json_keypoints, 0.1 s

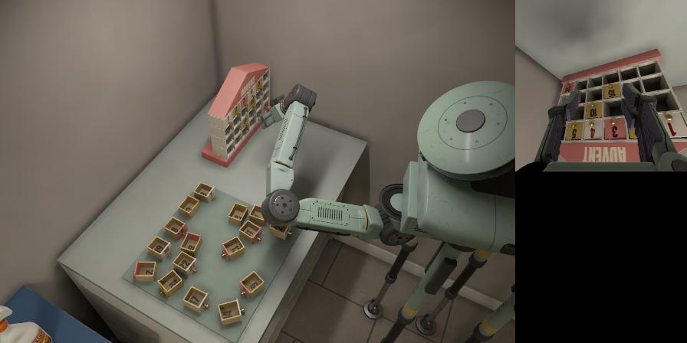R 691 -327 203, 49 -36 -79, 60 80 0, 64. Base. Camera 431 787 1255, 18 -62 -76, -97 -26 -1
{"arm": {"points": [632.6, -283.1, 298.1, 666.1, -360.5, 203.0, 716.4, -293.2, 203.0]}, "base": [0.0, 0.0, 0.000]}

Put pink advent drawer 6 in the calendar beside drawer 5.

{"arm": {"points": [635.7, -221.9, 289.7, 656.9, -301.8, 193.1, 716.1, -242.0, 193.2]}, "base": [-0.1, -0.1, 0.000]}
